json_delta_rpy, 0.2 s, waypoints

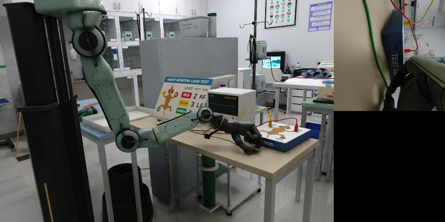R 716 56 13, 51 -57 -65, 82 56 15, 0, tips 22 42 128, 24 69 131, 8 53 78, -13 50 70. Base. Camera 447 -919 436, -10 97 -24, 99 9 -6

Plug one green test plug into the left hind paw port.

{"arm": {"position": {"x": 0.6, "y": 1.6, "z": 21.0}, "rotation": {"roll": 3.1, "pitch": 1.9, "yaw": -0.4}, "thumb": {"thumb_x": 1.0, "thumb_y": 8.8, "thumb_z": -3.3}, "index": {"index_x": 1.5, "index_y": -8.2, "index_z": -4.3}, "middle": {"middle_x": 0.0, "middle_y": 1.0, "middle_z": -2.0}, "ring": {"ring_x": 0.0, "ring_y": 0.5, "ring_z": -1.2}}, "base": {"forward": -0.1, "left": 0.0, "turn_left": 0.0}}
